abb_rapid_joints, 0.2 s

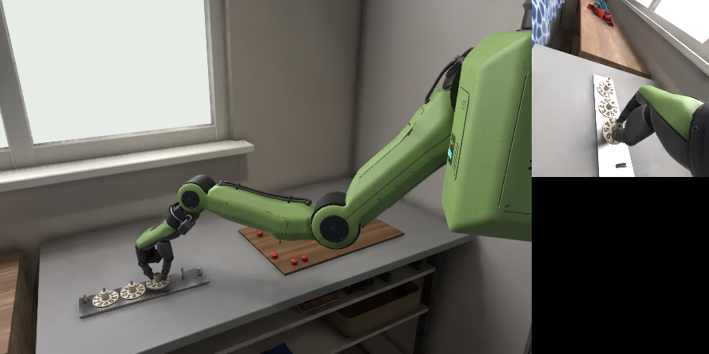R joints 36 -5 66 -65 -7, 677 -97 39, 0 -1 -100, 99 16 0, 3, tips 15 34 125, 16 60 126, 6 44 67, -10 41 59. Torso joints 660. Base. Camera 219 539 538, 28 -90 -34, -96 -30 -1
MoveAbsJ [35.9,-5.1,65.5,-64.8,-7.4], vmax, fine, tool0;
g_MoveTo 2.6;
Set_thumb [15.3,34.3,124.7];
Set_index [16.0,60.2,125.8];
Set_middle [6.2,43.6,66.6];
Set_ring [-10.1,41.4,58.7];
Set_torso [659.6];
Set_base [0.0,0.0,0.0];

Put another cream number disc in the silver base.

MoveAbsJ [35.7,-5.3,64.2,-62.9,-10.4], vmax, fine, tool0;
g_MoveTo 0.0;
Set_thumb [15.1,40.8,122.5];
Set_index [16.5,54.7,123.3];
Set_middle [6.1,43.6,66.4];
Set_ring [-10.1,41.4,58.6];
